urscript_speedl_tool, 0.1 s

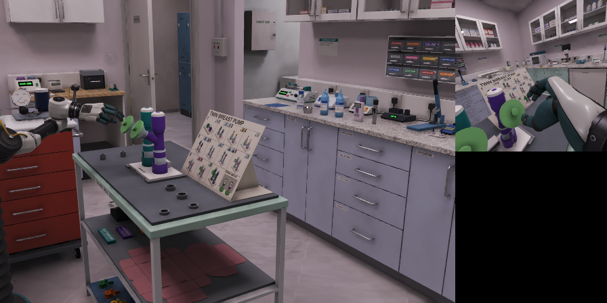R -435 338 1765, 73 54 43, 67 -40 -63, 38, tips 15 20 124, 24 73 125, 6 73 125, -9 40 66, -21 39 59. Base. Camera 613, 0 26 97, 100 0 0

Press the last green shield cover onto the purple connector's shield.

speedl(in_tool([-0.004, -0.007, -0.045, 0.00, 0.00, 0.00]), a=5)
rq_move(154)
set_thumb([0.000, 0.000, 0.000])
set_index([0.000, 0.000, 0.000])
set_middle([0.000, 0.000, 0.000])
set_ring([0.000, 0.000, 0.000])
set_little([0.000, 0.000, 0.000])
set_base([0.000, 0.000, 0.00])
